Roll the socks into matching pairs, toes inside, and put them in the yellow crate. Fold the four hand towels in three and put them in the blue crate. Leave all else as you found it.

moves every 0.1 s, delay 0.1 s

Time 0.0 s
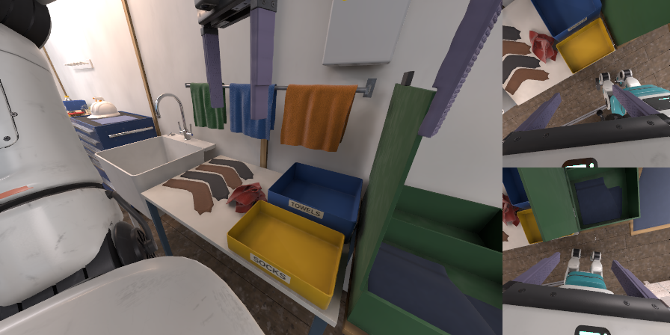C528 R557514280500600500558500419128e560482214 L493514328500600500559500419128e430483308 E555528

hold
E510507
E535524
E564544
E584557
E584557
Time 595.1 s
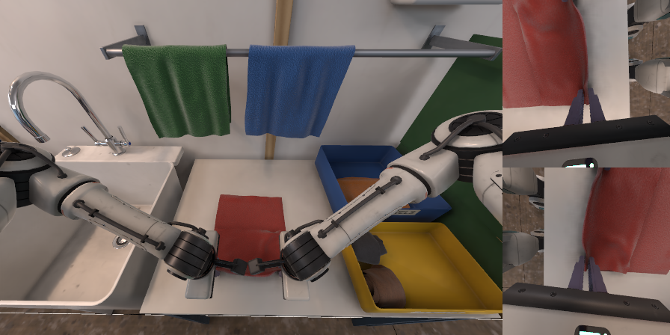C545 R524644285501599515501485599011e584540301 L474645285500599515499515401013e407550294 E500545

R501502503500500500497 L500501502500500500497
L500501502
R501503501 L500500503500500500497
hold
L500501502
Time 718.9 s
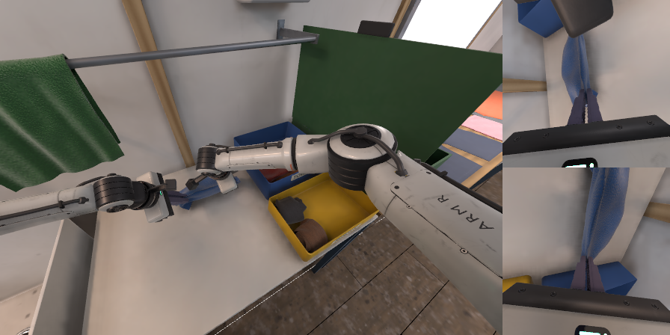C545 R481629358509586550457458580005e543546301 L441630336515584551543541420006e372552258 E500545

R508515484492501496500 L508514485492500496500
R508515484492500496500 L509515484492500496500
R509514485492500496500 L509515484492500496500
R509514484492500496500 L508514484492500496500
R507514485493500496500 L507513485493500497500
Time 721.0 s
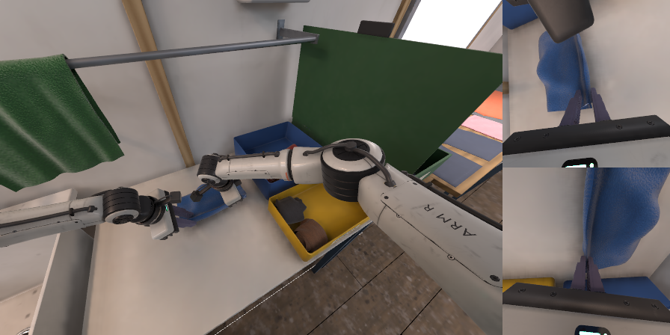C545 R488640346518593532454479586005e542552300 L448640323524591535546521414024e373555259 E500545

L503494492
L503494492
L502495492
L501497490
L501500488
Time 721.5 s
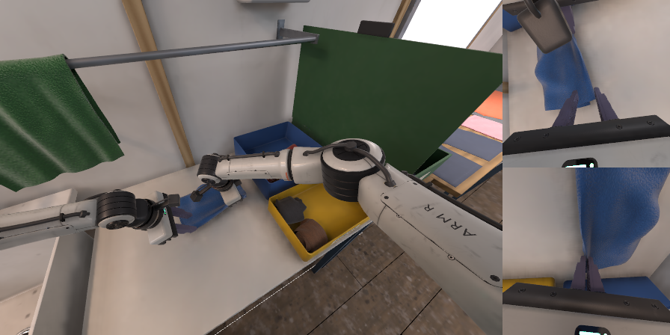C545 R488640346518593532454479586005e542552300 L449638318524591535546521414040e372554257 E500545

L500502492
L500501498
hold
hold
hold
L504508501e504501507
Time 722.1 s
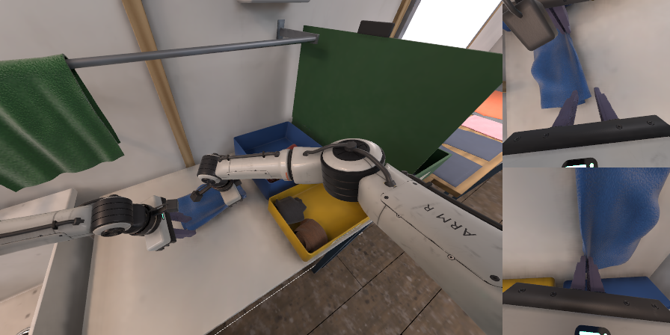C545 R488640346518593532454479586005e542552300 L449638315524591535546521414040e371554255 E500545

L508516501499501500500
L507513501
L502507501500500500500
L501504501
L501504502
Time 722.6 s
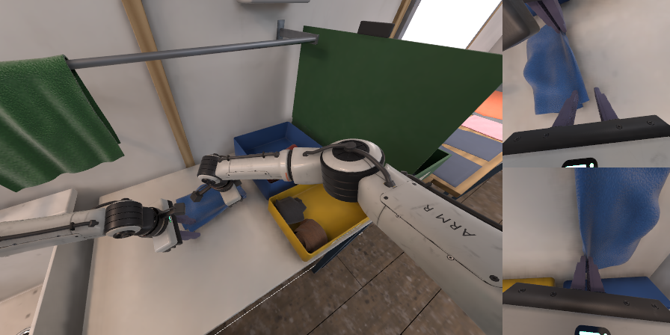C545 R488640346518593532454479586005e542552300 L452643316524591534546520413040e373556258 E500545

hold
hold
L500501501500500500495
L500501502
L499501503501500500495
hold
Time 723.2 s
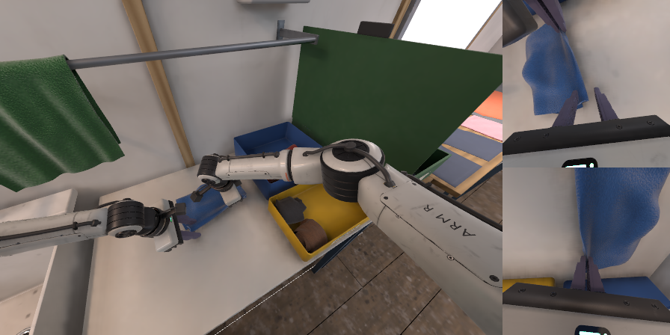C545 R488640347518593532454479586005e542552300 L452644316524591534546520413040e374557259 E500545

L499501502500500500495
hold
L499501502500500500495
hold
L500501501499500500495
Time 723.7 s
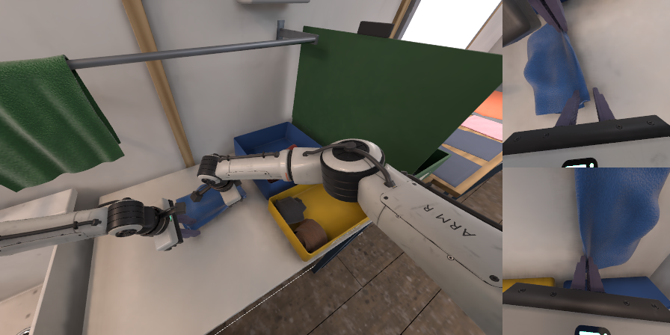C545 R488640347518593532454479586005e542552300 L451644317524591535546521414030e374557259 E500545

L499500502
L499500502500500500495
hold
L499501501500500500495
L499501502
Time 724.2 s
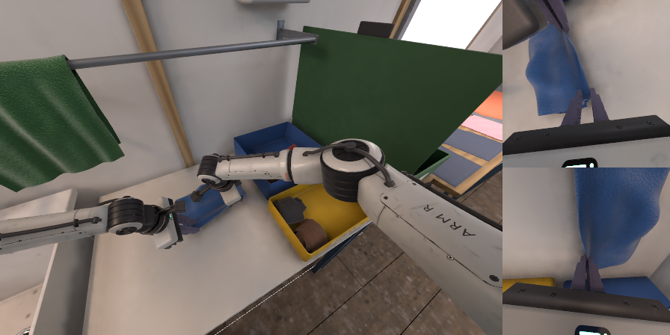C545 R488640347518593532454479586005e542552300 L451643318524591534546521413020e374557259 E500545

L499501502500500500495
hold
L499501502499500500497
L498501502
L498502502500499500497
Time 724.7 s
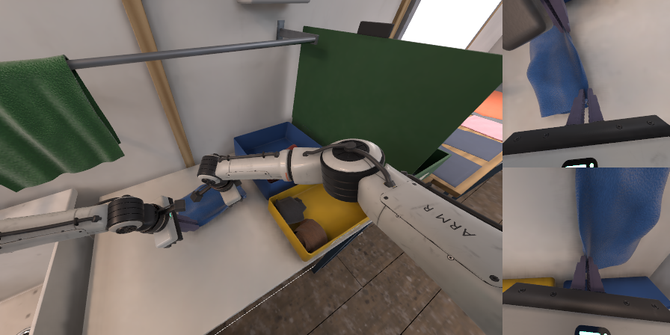C545 R488640347518593532454479586005e542552300 L451643319524591535545521413008e374556260 E500545

L498502502
L498503500
hold
L497503501499500500497
hold
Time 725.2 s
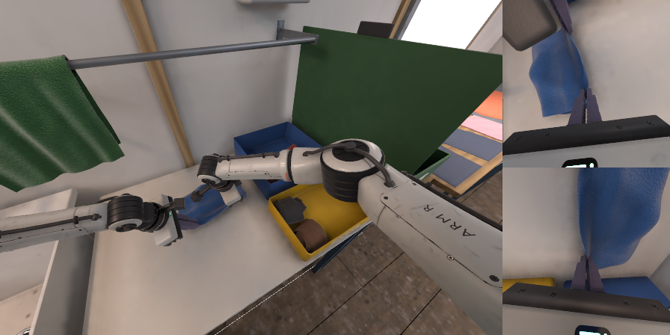C545 R488640347518593532454479586005e542552300 L451643320525590535546521414004e374556259 E500545

hold
L498503500499500501504
hold
hold
hold
hold
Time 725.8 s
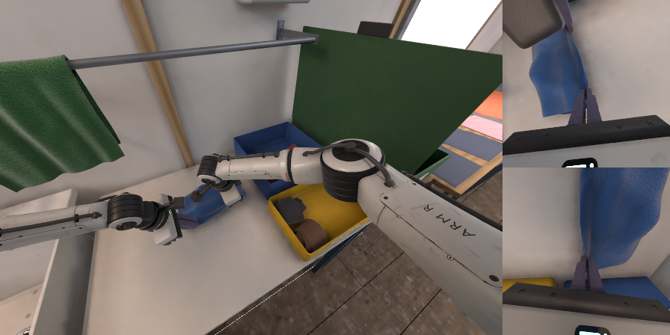C545 R488640347518593532454479586005e542552300 L450643320525591534546520413004e374556260 E500545

hold
R500493501501500501500 L497493502501500501492
R499486502e507488502 L496484504502500502500
R499483502502500501500e504487503 L497478506503500502500
R500483502502500501500e505487503 L497478506
R500483502502500501500 L498478505502500501500
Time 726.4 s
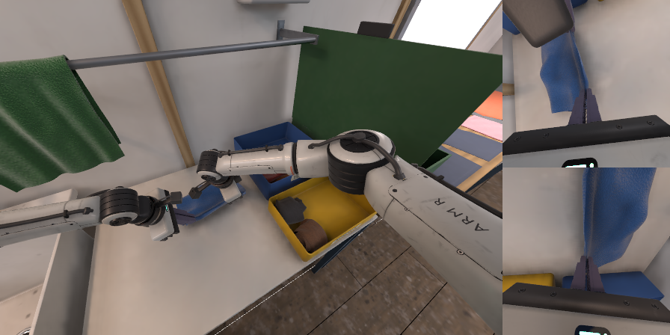C545 R487634347516592535454475585005e543548301 L449636322523590537545524414004e373554259 E500545

R499482502502501502500 L498477506504500502500
R499475503505501502500 L497471507506500503500
R498468505507500503500 L495464510507500504500
R497464506508500504500 L495462510507500504500
R498464506508500504500 L495462510508500504500
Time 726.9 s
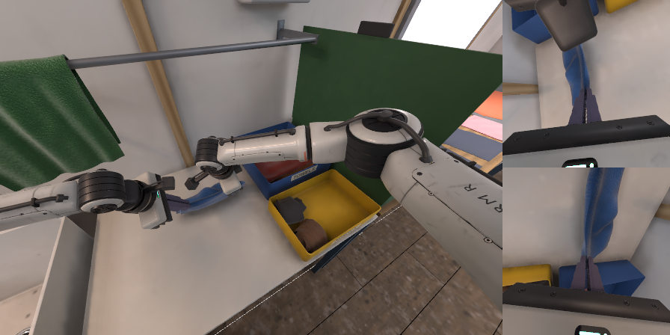C545 R487620349512589544456465583005e548540303 L447619326518587546544534417004e371549257 E500545

R497464506508500504500 L495462510509500504500
R497464506508500504500e510478499 L496462510508500504500
R498464505508500504500 L497463507508500504500e500489501
R500465504507500504500 L499464504508500504500e502487503
R500464503508500504500 L500464504508500504500
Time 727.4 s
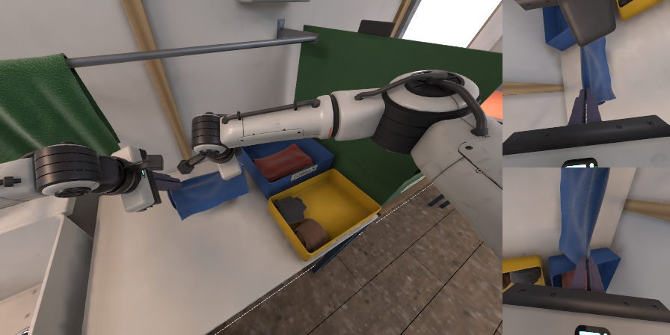C545 R485600352505582556459450576005e554529303 L445598330512580558541550423004e370544256 E500545

R500464503508500504500 L500465503508500504500
R499464503508500504500 L500464503508500504500
R500464503508500504500 L500464504508500504500
R500464503507500504500 L500464504507500505500
R500464504507500504500 L500464503507499504500
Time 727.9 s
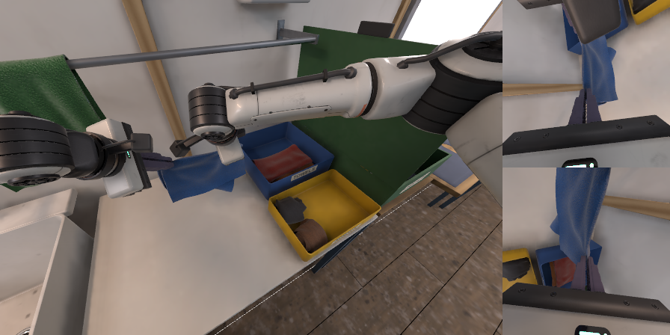C545 R485580353498574568464436568005e560519301 L445578332506572569536563431004e371538258 E500545

R501466503507501503500 L501466503507499503500
R503468502507501503500 L503468502507500503500e506488508
R504468502507500503500 L503468502506500504500e505484508
R504468503506500503500 L504468503506500503500e506486508
R504468502506500503500 L504468503506500503500
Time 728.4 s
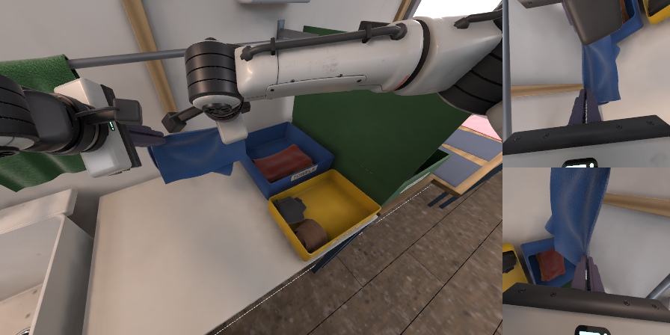C545 R486561355494564576468426560005e564512299 L446559333501563578532573440004e373532262 E500545

R504468502506500503500e509486493 L503468502506500503500
R504468502506500503500e508486493 L503468502505500503500
R503470502506500503500e507489494 L504470502505500503500
R502482502 L503482501504500502500
hold
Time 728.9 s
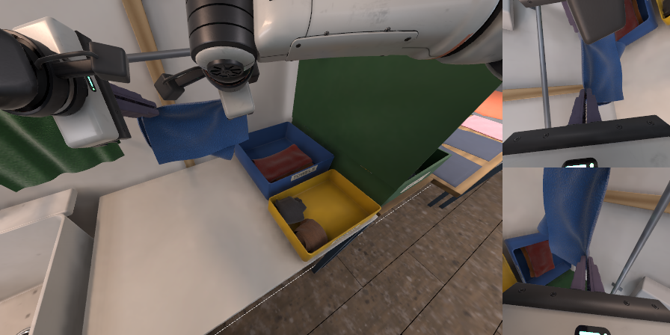C545 R488544356491556582473419552005e569505296 L448542334498556583528580447004e377525267 E500545

hold
hold
L500500500
hold
hold
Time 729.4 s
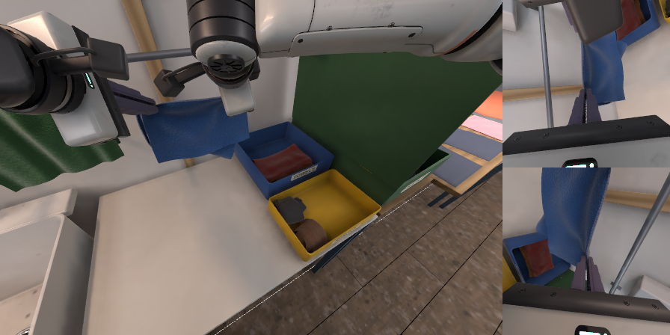C545 R489544356491556582473419552005e569504295 L448541335498555584528581448004e377524267 E500545

R500499500
hold
hold
R500500500
hold
hold
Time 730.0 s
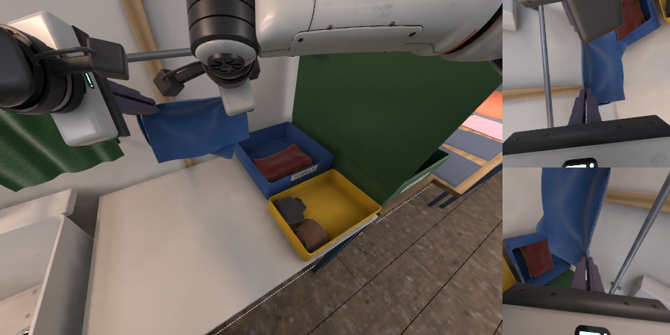C545 R489543356491556582473419552005e569504295 L448542335498555584528581448004e377524267 E500545

hold
hold
hold
R499505500495500497500 L499506500494500497500
R498511499488500494500 L498512499488500494500
R497514499486500493500 L497514499486500493500
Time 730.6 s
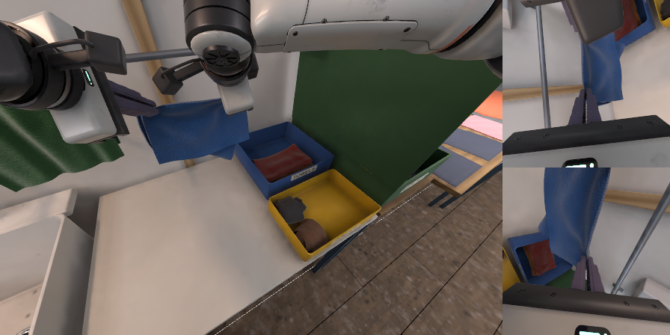C545 R488545356493561579470423557005e568504296 L448543335500560580530576443004e377524267 E500545

R498514499486500492500 L498513499486500492500
R498513498485500492500 L499512499485500492500
R498513498485500493500 L498513499485500493500
R498514499486500493500 L498514499486500493500
R498514500486500492500 L498514499486500492500
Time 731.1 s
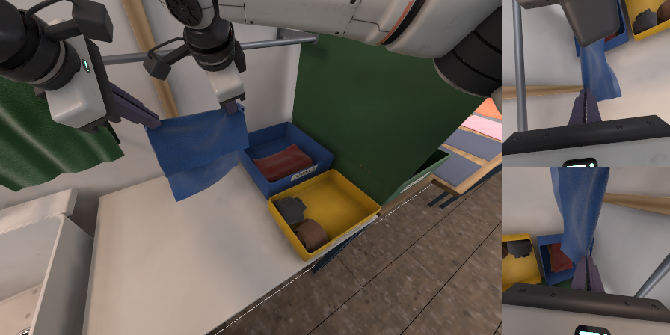C545 R487552355502579561461445574005e558506297 L447550334509578562539555426004e376527266 E500545

R498513499486500492500 L498513498485500492500
R497513500487500493500 L497513500486500493500
R494513509492500496500 L494513509492500496500
R493509513 L493510513
R504496493 L504496493
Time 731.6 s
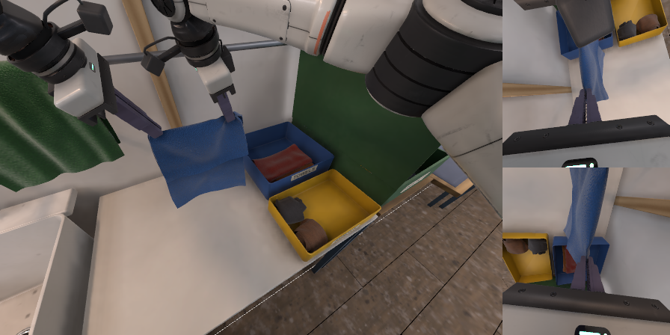C545 R485560357513591540456469584005e543511296 L444558336520588542544530416004e376530267 E500545

R515485472e529483500 L514485472e500489498
R510491484500500500500 L508491484
R497504509 L495505509
R487513523 L487513524
R489510519 L490511520
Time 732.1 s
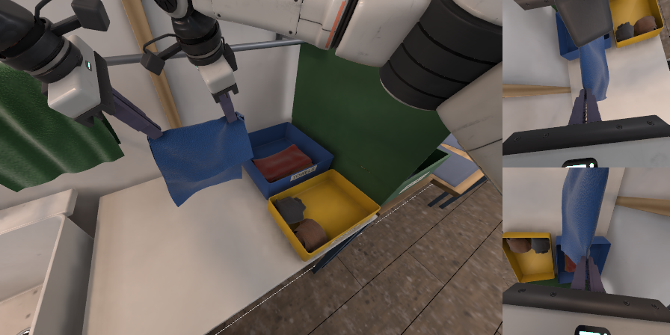C545 R487558354513590541456469584005e545509297 L446556333519588543544531416004e376529267 E500545

R504495492 L505495492
R516484471 L515484471
R510491485 L508491484
R496505510 L495506509
R487513522 L487514523
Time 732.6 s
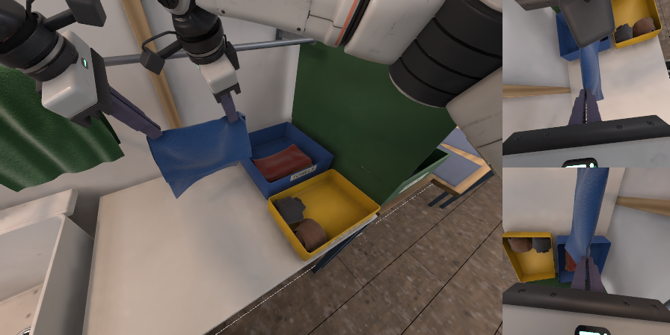C545 R487557353513590541456468584005e547509297 L447555331519588544544532416004e375528267 E500545

R490510518 L489510519
R504495493 L504495493
R515484472e529483500 L515484472
R510491484 L509491484
R498504507 L496505507
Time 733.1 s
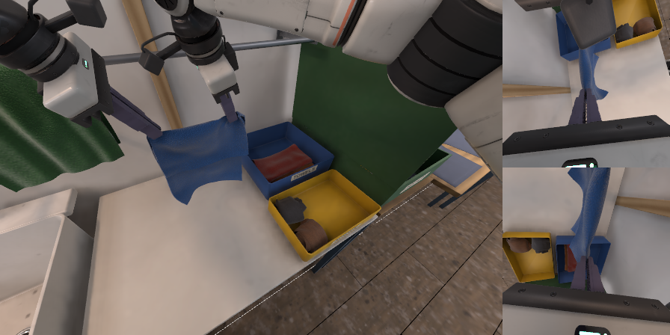C545 R488556352513590542455467583005e547509297 L447555330519588544544532416004e376529267 E500545

R493508513 L492509514
R496503505
hold
hold
hold
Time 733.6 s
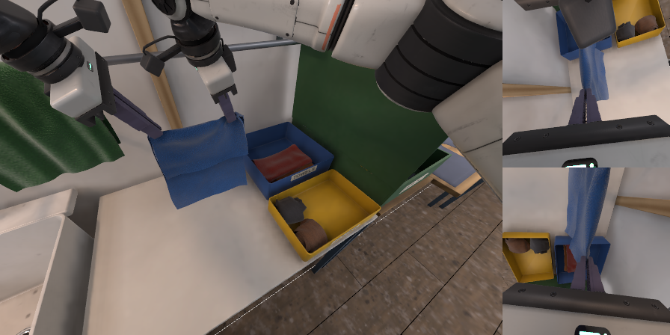C545 R486558355513590541456468584005e544510296 L446557334520588543544531416004e376530267 E500545

hold
R500500500
R500500501 L500500500
L500500501
hold
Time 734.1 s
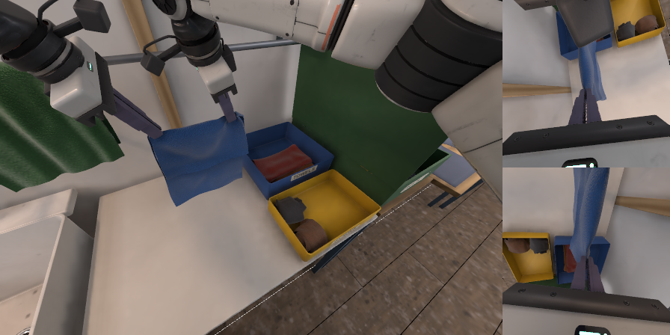C545 R486559355513590541456469584005e544510296 L446557334520588543544531416004e376530267 E500545

hold
hold
R500500499499500500500
hold
R500500500
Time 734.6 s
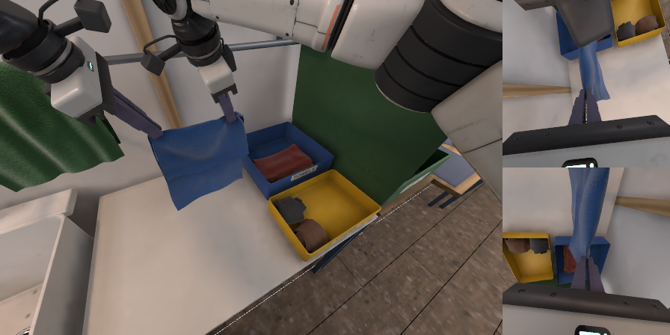C545 R486559355513591540456469584005e544510296 L446557334520588543544531416004e376530267 E500545

hold
hold
hold
hold
hold
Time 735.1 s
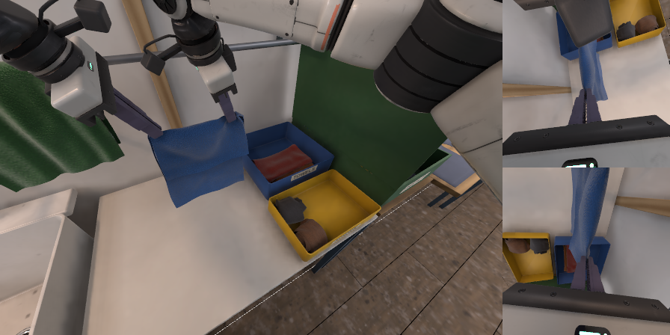C545 R486559355513591540456469584005e544510296 L446557334520588543544531416004e376530267 E500545

hold
hold
hold
hold
hold
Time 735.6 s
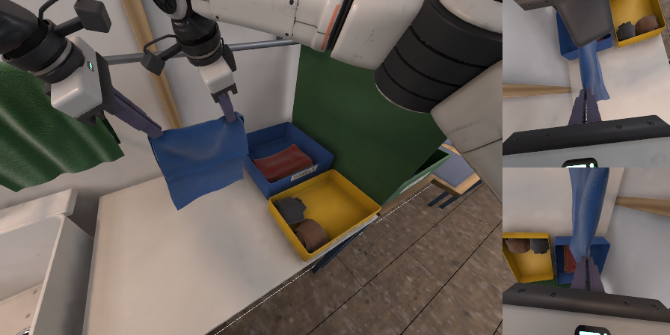C545 R486559355513591540456469584005e544510296 L446557334520588543544531416004e376530267 E500545

hold
hold
hold
hold
hold
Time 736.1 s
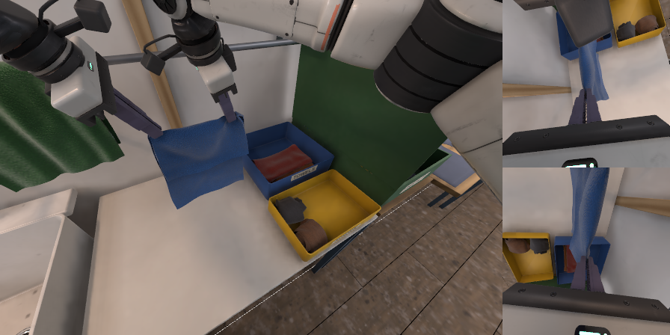C545 R486559355513591540456469584005e544510296 L446557334520588543544531416004e376530267 E500545

hold
hold
hold
hold
hold
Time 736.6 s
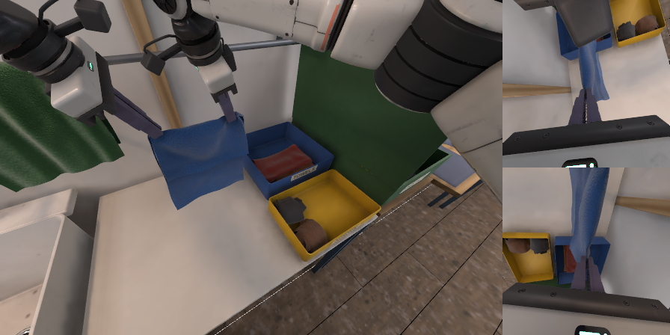C545 R486559355513591540456469584005e544510296 L446557334520588543544531416004e376530267 E500545

hold
hold
hold
hold
hold
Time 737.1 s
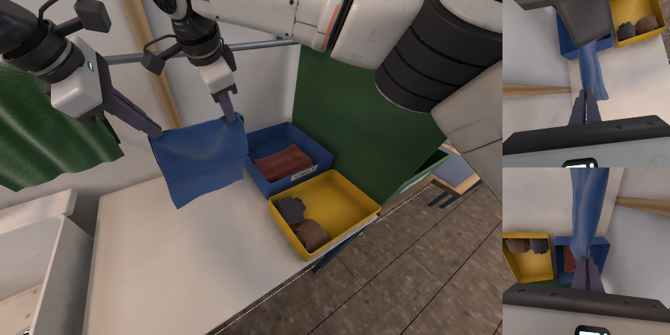C545 R486559355513591540456469584005e544510296 L446557334520588543544531416004e376530267 E500545

hold
hold
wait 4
R505493501505500502500 L505491500505500503500
R510485501511500505500 L510482501511500506500e504489504
R513481500513500507500 L513478500513500507500e507486506
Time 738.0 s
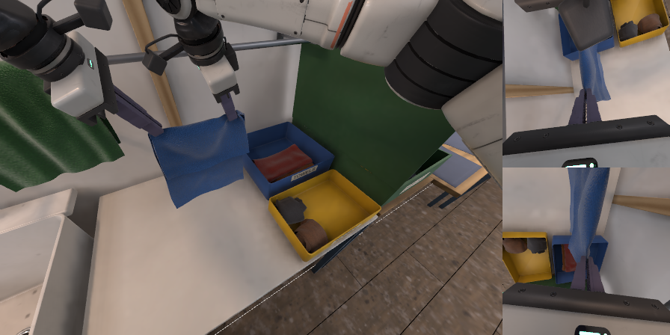C545 R488557355511588546456463582005e547509296 L447554334517586548543537418004e377529267 E500545

R512482500513500507500 L513479500513500507500e508486507
R511483502513500507500 L511480502514500507500e509488508
R513484503512499506500 L513481503513500506500
R521490505508499505500 L521488506509500505500
R528496509505500503500 L528495510505500503500
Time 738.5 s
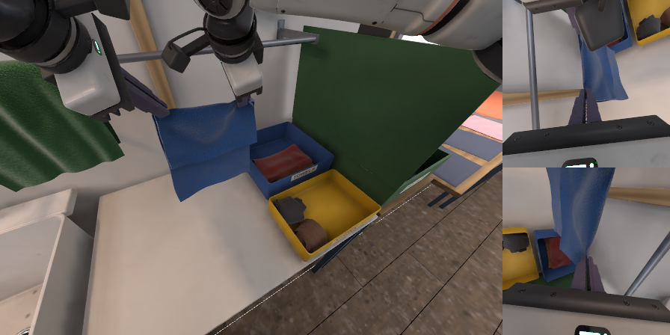C545 R495547356500576565462439570005e566504296 L455543335507574567537561430004e381522272 E500545

R531499513503500502500e531502495 L531499512503500502500
R531499513503500502500 L532499512504500501500
R531498511504500502500 L532499511504500501500
R532499511504501501500 L532498511504500502500
R532499512504501501500 L531499511504500502500
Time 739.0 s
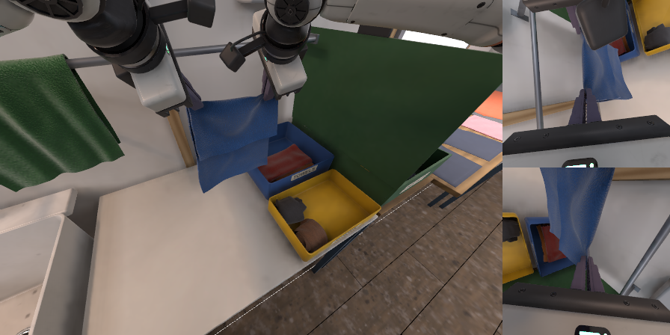C545 R512546363497571570465433566005e584507293 L472542341504569572535566434004e396517284 E500545

R532499512504500502500 L531499511504500501500e529492514
R532499511503500502500 L532499511503500501500e530491512
R532499511503500502500 L532498512503501502500
R531500513 L531499513
R530500514 L530501513502500500500
